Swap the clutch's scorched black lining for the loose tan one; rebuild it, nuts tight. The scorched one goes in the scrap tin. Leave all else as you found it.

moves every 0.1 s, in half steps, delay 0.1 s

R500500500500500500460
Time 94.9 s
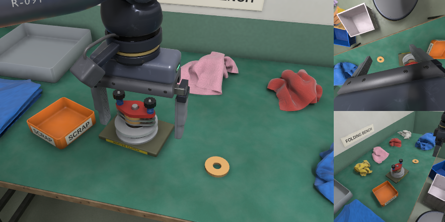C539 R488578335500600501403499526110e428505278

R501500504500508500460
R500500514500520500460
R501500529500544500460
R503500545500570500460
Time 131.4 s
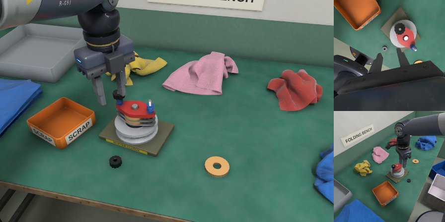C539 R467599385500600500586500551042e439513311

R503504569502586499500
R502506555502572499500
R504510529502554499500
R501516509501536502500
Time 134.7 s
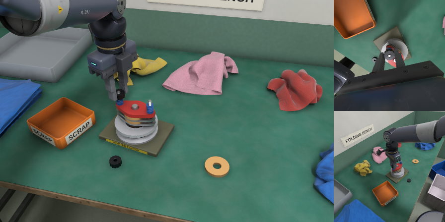C539 R467609398500600500540500592028e442520324

R500498500498382501500
R500498500498380501500
R500498500498380501500
R500498500498378501500
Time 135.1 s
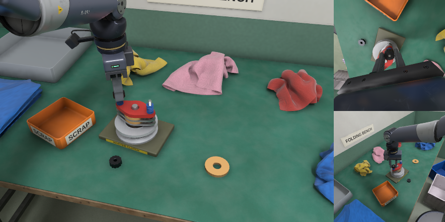C539 R467609398500600500454500589028e442520324

R500498500497380500500
R500498500499380498500
R498498501500380500500
R498498501500380500500
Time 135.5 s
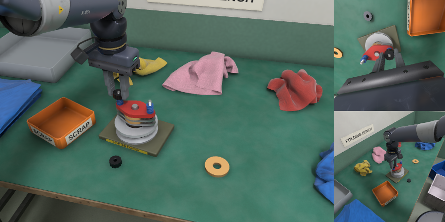C539 R468609397500600500402500520028e442520324

R498498501500382500500
R498498501500382500500
R498498501498382501500
R497498502498382501500
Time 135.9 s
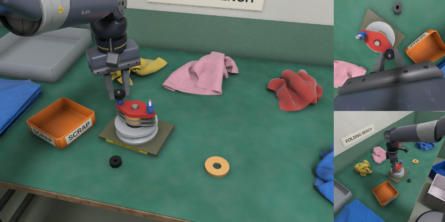C539 R468609398500600500423500436028e442520324

R497498502500380500500
R497498502500382503500
R496498501498380501500
R496498501498380501500
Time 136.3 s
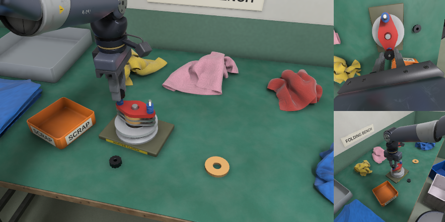C539 R468609398500600500501500400028e442520324

R497498500498380501500
R497498500498382501500
R497498500498390501500
R497498500498430501500
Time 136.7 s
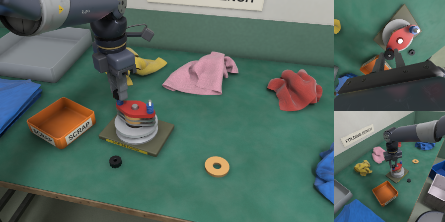C539 R468609398500600500577500437028e442520324

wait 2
R497498500500500500500
hold
R497498500500500500510
R497498500500502500508
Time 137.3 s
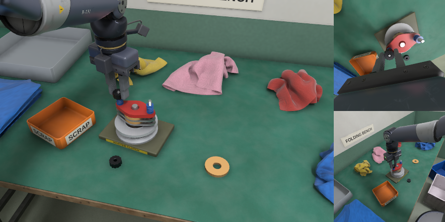C539 R468609398500600500584500446028e442520324

hold
hold
R500500497500508500500
R500500497500550500500
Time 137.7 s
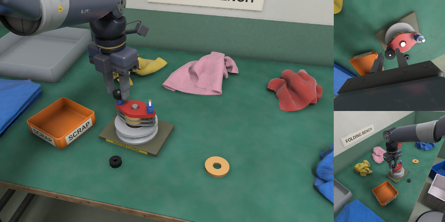C539 R467609398500600500583500445036e442520324

R500498497500594500500
R500498497502616499500
R500498497502620499500
R499498498500620500500
